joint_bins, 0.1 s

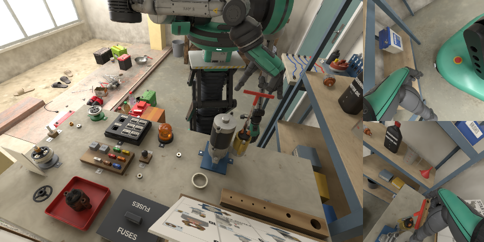R joints 106 39 -94 101 102 -55 -2, 469 -1 1172, 2 1 -100, 43 90 1, 72, tips 15 -12 123, 15 106 124, 6 44 75, -10 40 66, -22 39 60. L joints -20 22 -22 51 23 -16 7, 52 312 489, -48 2 -88, -88 1 48, 96, tips 15 12 123, 21 -106 124, 4 -106 125, -13 -107 122, -28 -104 102. Torso joints 362. Base. Camera 863 -255 1447, -71 6 -70, 7 100 1

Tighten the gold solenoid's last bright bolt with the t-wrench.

128 128 128 128 128 128 128 191 128 128 128 128 128 128 128 128 128 128 128 128 128 128 128 128 128 128 128 128 128 128 255 128 128 128 128 128 128 128 128 128 128 128 128 128 128 128 128 128 128 128
